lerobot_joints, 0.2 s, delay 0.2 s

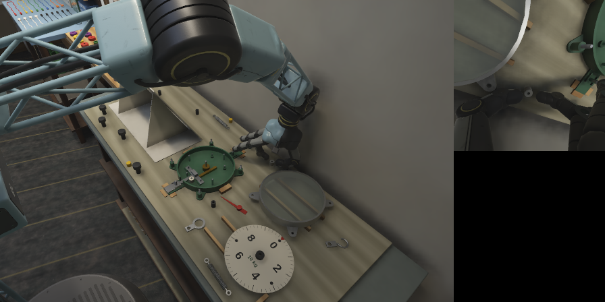R joints 34 70 37 76 -36 52 -107, 824 -141 25, -6 14 -99, -42 90 15, 23, tips 0 -24 158, 30 124 157, 0 22 160, -30 123 159. Torso joints 633. Camera 268 -573 722, 46 56 -69, 78 -63 1
{"j1.pos": 33.9, "j2.pos": 69.8, "j3.pos": 36.7, "j4.pos": 75.7, "j5.pos": -36.1, "j6.pos": 51.7, "j7.pos": -106.8, "grip.pos": 15, "thumb_x.pos": 0.0, "thumb_y.pos": -24.1, "thumb_z.pos": 158.0, "index_x.pos": 30.3, "index_y.pos": 124.5, "index_z.pos": 156.9, "middle_x.pos": 0.0, "middle_y.pos": 22.1, "middle_z.pos": 160.1, "ring_x.pos": -30.3, "ring_y.pos": 122.8, "ring_z.pos": 158.7, "t1.pos": 633.2}

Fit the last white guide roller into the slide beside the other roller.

{"j1.pos": 33.9, "j2.pos": 69.8, "j3.pos": 36.7, "j4.pos": 75.7, "j5.pos": -36.1, "j6.pos": 51.7, "j7.pos": -106.8, "grip.pos": 7, "thumb_x.pos": 0.0, "thumb_y.pos": -17.1, "thumb_z.pos": 158.0, "index_x.pos": 30.3, "index_y.pos": 124.3, "index_z.pos": 157.0, "middle_x.pos": 0.0, "middle_y.pos": 15.5, "middle_z.pos": 160.1, "ring_x.pos": -30.3, "ring_y.pos": 125.5, "ring_z.pos": 156.1, "t1.pos": 633.2}
